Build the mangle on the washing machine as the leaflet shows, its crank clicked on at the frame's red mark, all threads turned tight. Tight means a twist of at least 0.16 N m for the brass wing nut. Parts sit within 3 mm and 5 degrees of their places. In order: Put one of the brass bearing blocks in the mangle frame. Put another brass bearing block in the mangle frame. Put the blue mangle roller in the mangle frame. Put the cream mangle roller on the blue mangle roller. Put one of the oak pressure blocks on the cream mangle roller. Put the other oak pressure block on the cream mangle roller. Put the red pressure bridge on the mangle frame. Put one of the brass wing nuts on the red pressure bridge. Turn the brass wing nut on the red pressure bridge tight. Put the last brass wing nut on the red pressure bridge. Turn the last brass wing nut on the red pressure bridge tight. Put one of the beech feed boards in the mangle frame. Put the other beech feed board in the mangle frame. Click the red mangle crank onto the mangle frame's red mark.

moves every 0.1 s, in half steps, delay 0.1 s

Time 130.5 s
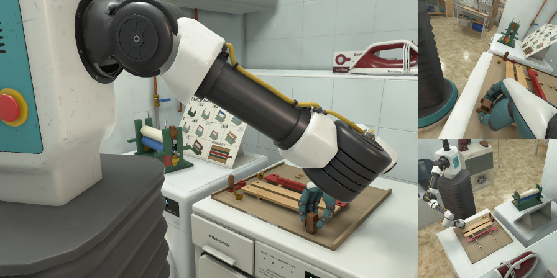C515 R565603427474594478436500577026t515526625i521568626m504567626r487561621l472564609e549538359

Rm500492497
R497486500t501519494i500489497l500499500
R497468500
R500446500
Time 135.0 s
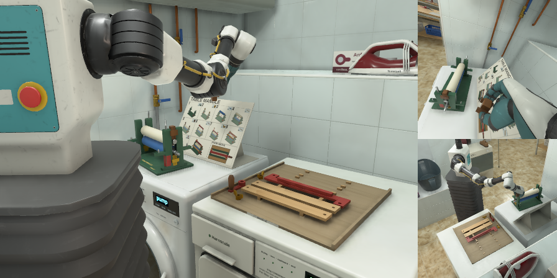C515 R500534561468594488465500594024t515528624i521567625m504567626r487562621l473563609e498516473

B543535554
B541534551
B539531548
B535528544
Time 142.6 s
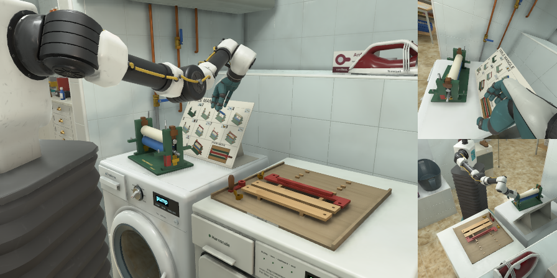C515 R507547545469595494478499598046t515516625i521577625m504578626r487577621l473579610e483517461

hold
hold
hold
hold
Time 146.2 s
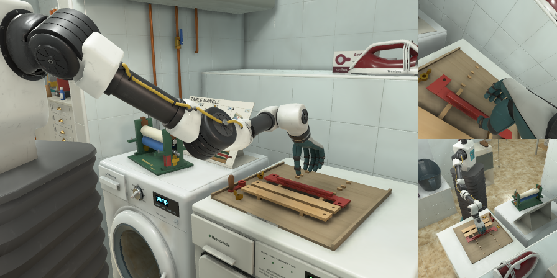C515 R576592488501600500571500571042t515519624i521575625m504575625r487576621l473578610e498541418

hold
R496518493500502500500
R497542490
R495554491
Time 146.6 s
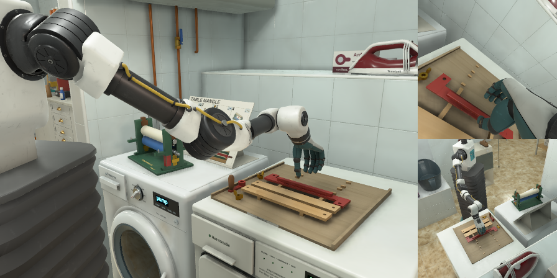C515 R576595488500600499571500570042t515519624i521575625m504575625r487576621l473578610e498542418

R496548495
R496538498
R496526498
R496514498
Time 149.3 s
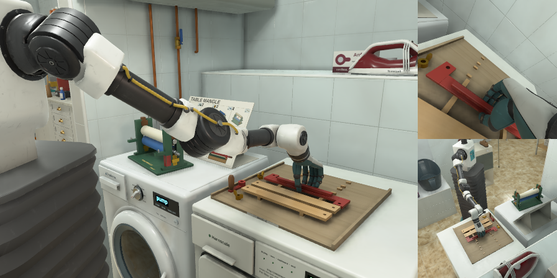C515 R576607487500600499571500570022t515527624i521564625m504564625r487564622l473562610e495542424

R496476498m501487495r501495498l500499500
R497454497i500480493
R499422498t503539482i500479492
R494398500i499477491m501486494r500497499
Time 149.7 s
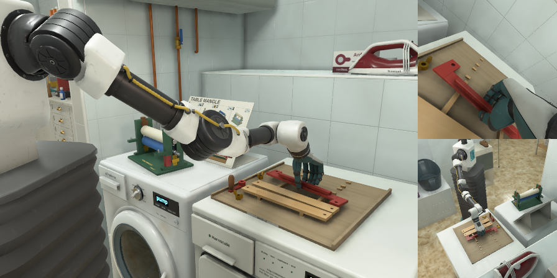C515 R576604487500600499571500570021t518529624i521566626m504564626r488562621l473561610e496543421

R488392505502502499500
R481392511500504500500m500484493r500499500
R468398521500506500500
R462396532500510500500
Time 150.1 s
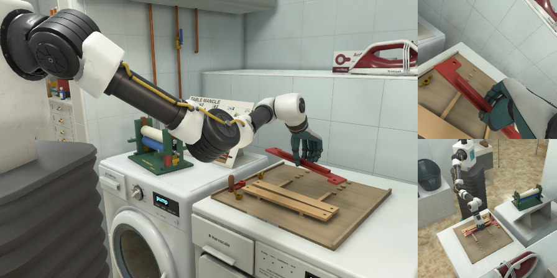C515 R574582489500600499573500568021t517529624i519566626m503565626r488560620l473561610e499541414

R454398536500512500500
R453400537500512500500t501537483
R453400537500510500500
R451400538500510500500
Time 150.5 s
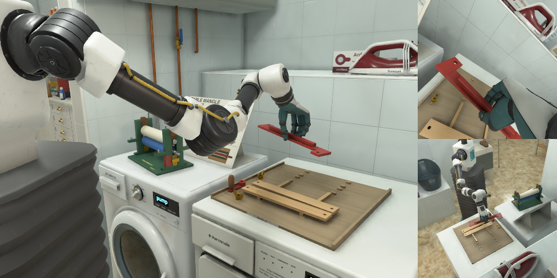C515 R566565496501600499578500563021t517529624i519566626m503564626r488560620l473561610e499540420

R450400537500512500500
R450404537500512500500
R445410544500512500500t501537483m502484492
R438420550500514500500
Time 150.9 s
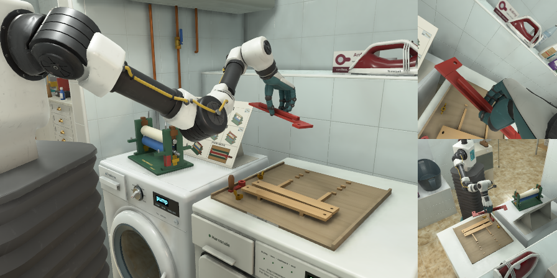C515 R555543505501600499584500555021t517529624i519566626m503564626r488560620l473561610e494536434

R428440558500518500500
R421458564500520500500
R415480567500520500500
R415492567502520499500
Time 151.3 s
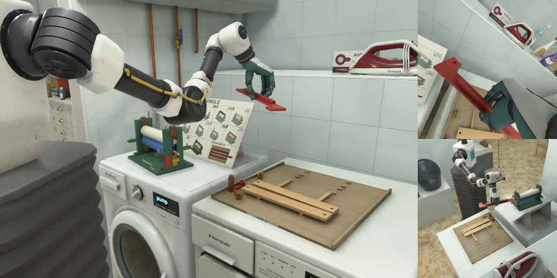C515 R540533518500600499590500543021t516529624i519566626m504565626r488561620l473561610e482530452

R416502568502522499500t500537483r499500501
R424502562500520500500
R450498537500512500500
R481492511
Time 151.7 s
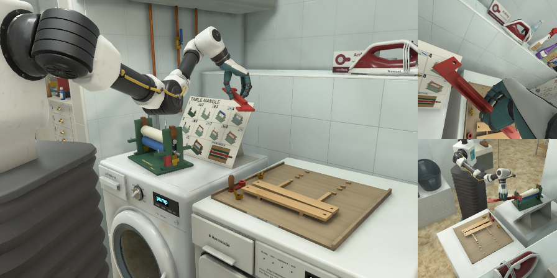C515 R523535533500600500596500529022t515529624i519566625m504565626r487561621l473561610e466526463

Rm501483491r500498500
hold
hold
hold
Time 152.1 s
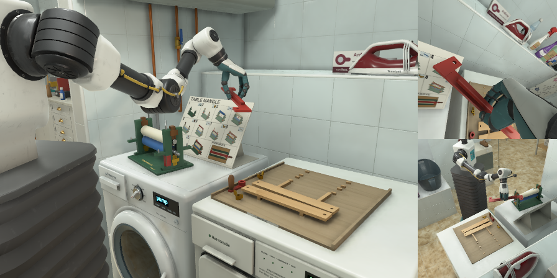C515 R523535533500600500596500528022t515529624i519566625m503565626r487561622l473561610e464525464

R492492499
hold
hold
hold
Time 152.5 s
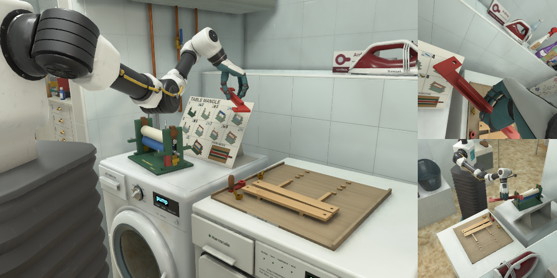C515 R522535533500600500596500529022t515529624i519566625m503565626r487561622l473561610e464525464

B500501501
R497492497 B501505509
B504513524
B507523541
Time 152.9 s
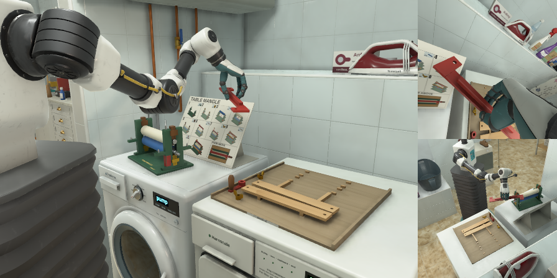C515 R520535536500600500595500530022t515529624i519566625m503565626r487561622l473561610e463525465

Rt500536484m501482491r500497499 B508532555
B509537564
B510538567
B509536563
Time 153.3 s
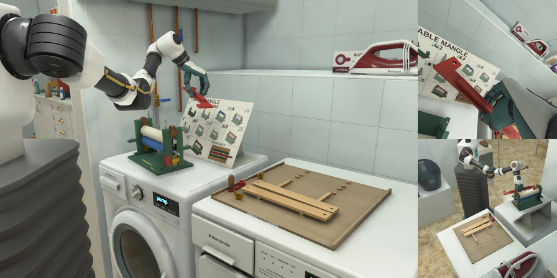C515 R480535563500600500589500546022t515529624i519565625m503564626r487560621l473561610e440525482

B508532555
B506525544
B504516530
B501507513
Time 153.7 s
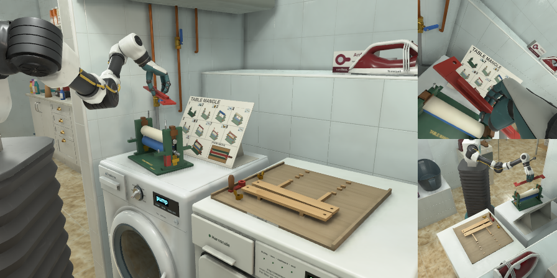C515 R442535580501600500581500559022t515528624i519565625m503564626r487560621l473561610e414526495

Rr501499500
hold
hold
hold
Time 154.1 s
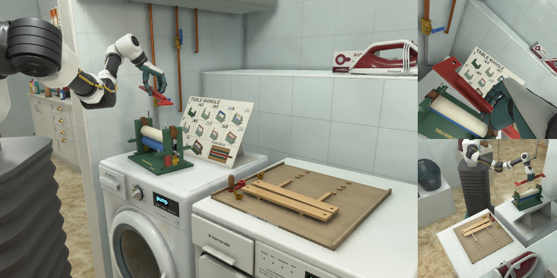C515 R442535581500600500580500560022t514528624i519565625m503564626r487561622l473561610e410526496

hold
hold
hold
hold
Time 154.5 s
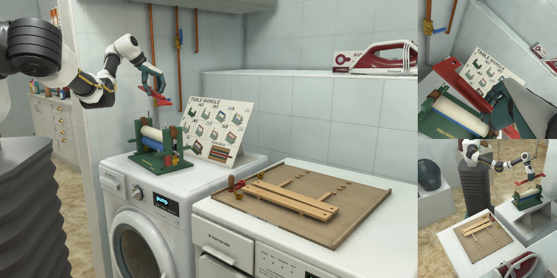C515 R440535581500600500580500560022t514528624i519565625m503564626r487561622l473561610e409525496

hold
hold
R497522497494496494500i502477491m502482490r500498499
R495552498485494488500
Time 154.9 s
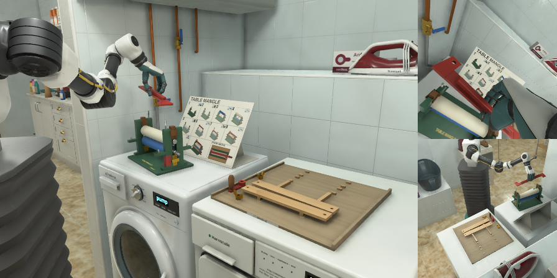C515 R441535581500600500580500560022t514528624i519565625m503564626r487561622l473561610e410525496

R496568499483492487500
R498560501485492488500t501538483i498482493
R499550496490496491500
R498534494496498495500
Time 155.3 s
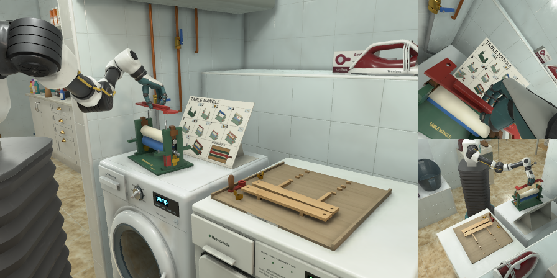C515 R441549581509599489577500564022t513527624i524563625m504564625r487562622l473561610e408528495

R497512497t503539483
R497496497500500500500
hold
hold
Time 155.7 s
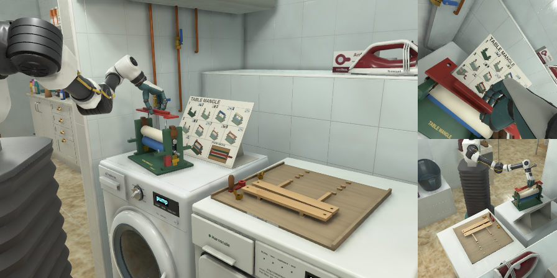C515 R441555581511599487576500565022t513527624i524563625m504564625r487562622l473561610e408530494

Rt504539483
hold
R499488496
hold
R499488496
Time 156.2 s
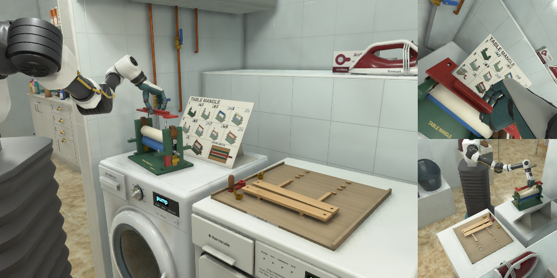C515 R441555581511599487576500565022t514527624i524564625m504564625r487562622l473561610e408530494

R499490496t505539483i497482493
hold
hold
R499492496500504500500
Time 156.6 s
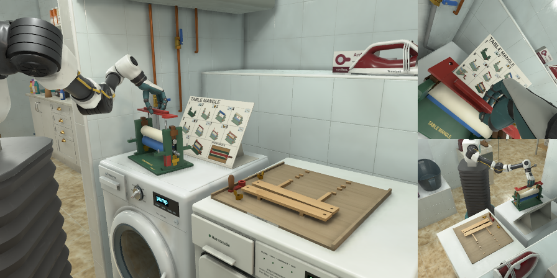C515 R441555581511599487576500565022t515527624i522564625m504564625r487561621l473561610e408530494

R499496498502512499500i498480492r500499500
R499496498503514501500
R497496497
R499496496
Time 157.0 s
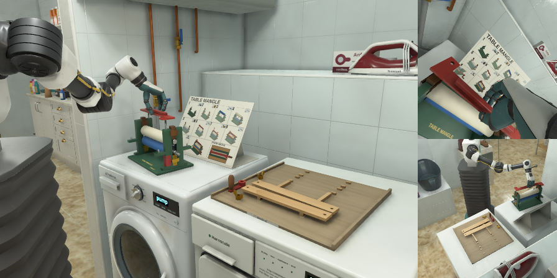C515 R441556581509599487580500559022t515527624i522564625m503564625r487560621l473561610e407528495

R499498496
R499498496
R497502497
R497506497
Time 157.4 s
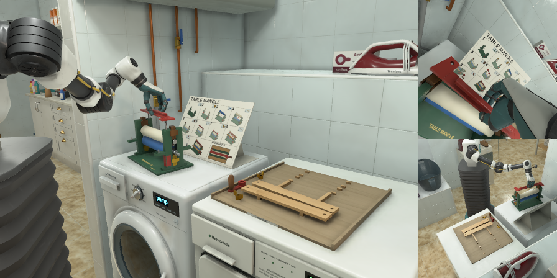C515 R441557581509599487581500559022t515527624i522564625m503564625r487560621l473561610e407529495

R497492497
hold
hold
hold
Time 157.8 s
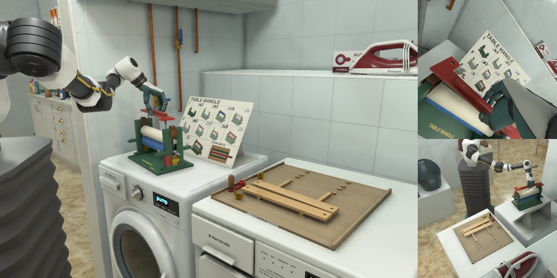C515 R441557581509599487581500559022t515527624i522564625m503563625r487560621l473561610e407528495

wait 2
R496486495
R497482497
R499482496
hold
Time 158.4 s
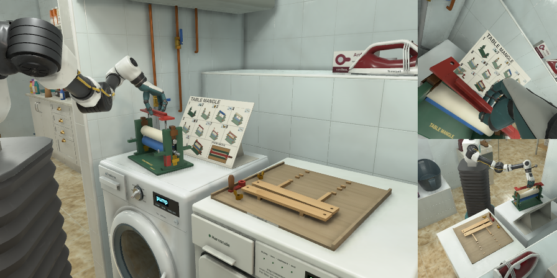C515 R441556581509599487580500559022t515527624i522564625m503564625r487560621l473561610e407528495

hold
hold
hold
R497492497502494499500
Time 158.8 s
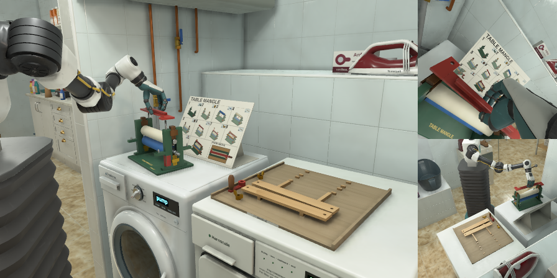C515 R441556581509599487581500559022t515527624i522564625m503564625r487560621l473561610e407528495

R497496497502488499500
R496498495
R499498496500496500500
R497500497
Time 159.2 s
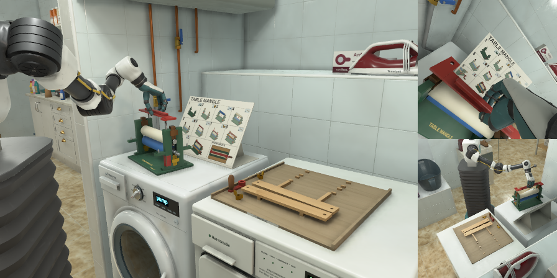C515 R441557581510599488577500564022t515527624i522564625m503564625r487560621l473561610e408531494

R497502497
R497502497
R499502496
R499500496
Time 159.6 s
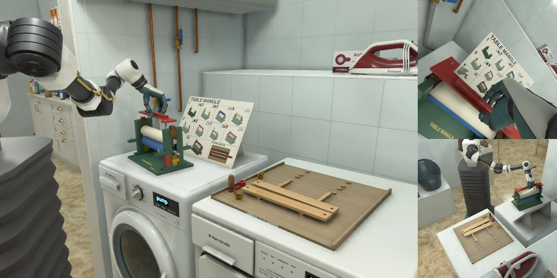C515 R441559581510599488577500564022t515527624i522564625m503564625r487560621l473561610e408532493

R499500496
R497502497
R497502497
R497502497
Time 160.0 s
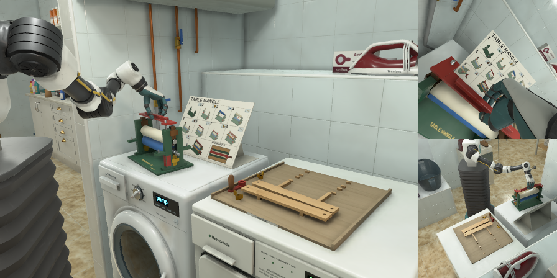C515 R441561581510599488577500564022t515527624i522564625m503564625r487560621l473561610e408532493

R499500496
hold
R499492496
hold
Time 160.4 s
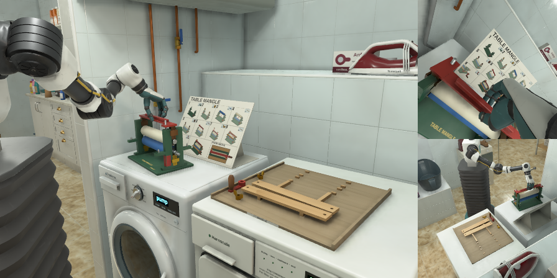C515 R441563581510599488577500564022t515527624i522564625m503564625r487560621l473561610e408533492

hold
R497496497t501521494i499490497m501491496
Rt499500500i500499500m500499500
Rt500498500i500502500m500502500r500502500l500502500
Rt500497500i500504500m500504500r500505500l500505500
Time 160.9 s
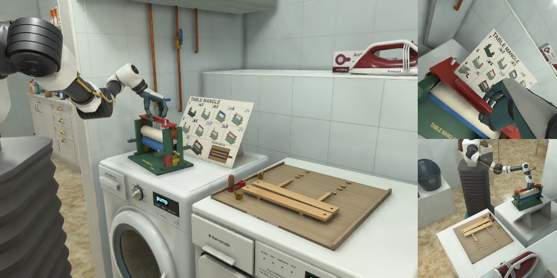C515 R441563581510599489577500564025t515525625i522565625m504564625r487560621l473561610e408533492

R498496494t500491499i500511500m500511500r500510500l500513500
Ri500511500r500511500
Rt500495500i499506500r500511500l500510500
Rt500500501i499501500
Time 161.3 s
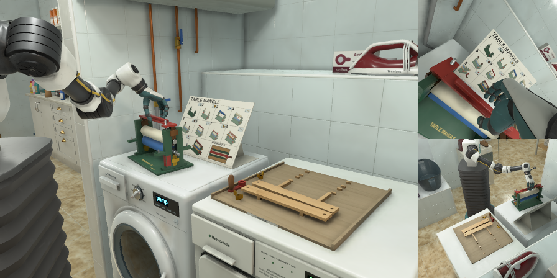C515 R441563581510599488577500564044t515517624i522576625m504575625r487571621l473574610e408533493

R497480499t500502500r501503500
R497452497i500499500l500501499
R499422496
R499402496
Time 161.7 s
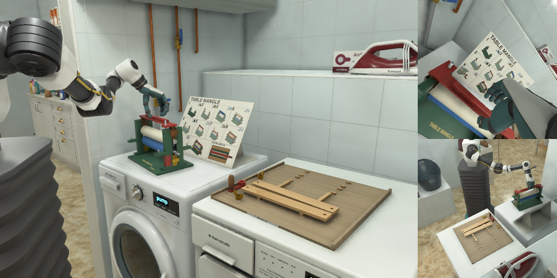C515 R441557581510599488577500564042t515518624i521576625m503576625r488576621l473577609e408531493

R499416496
R497456497
hold
hold
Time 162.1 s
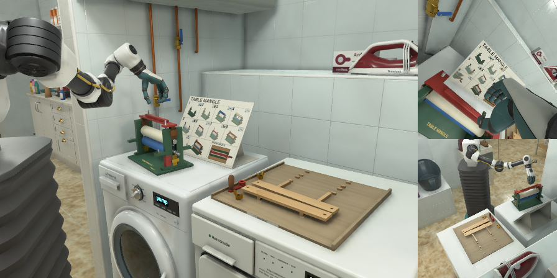C515 R441544581510599488577500564042t515518624i521575625m503576625r488576621l473578609e408525496

hold
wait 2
Rt500497501i500504501m501496498r500499500
Rt500487502i498514502m501483488r500488495l501494500
Rt500477501i496524500m502470468r501468476l504474491
